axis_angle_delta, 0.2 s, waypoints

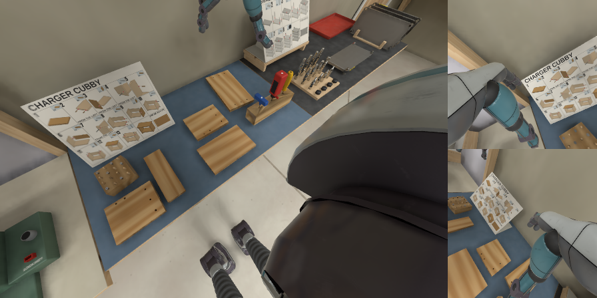R 515 -352 1187, 1 0 -100, 90 44 1, 119, tips 21 -37 135, 30 152 136, 6 154 136. L 711 260 1134, 0 0 -100, -100 0 0, 119, tips 22 14 152, 30 -130 154, 6 -130 154. Base. Head -39 62. Camera 171 -40 1415, 36 -29 -89, -63 -78 0

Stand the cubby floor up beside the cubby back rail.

right position: -3.0 0.5 0.1; rotation: 0.03 0.03 1.00 9.8; thumb: 0.1 -0.1 0.0; index: 0.0 0.3 -0.1; middle: 0.0 0.1 0.0
left position: -0.1 0.0 0.1; rotation: 0.85 -0.51 0.14 0.1
base: 0.0 0.0 0.0
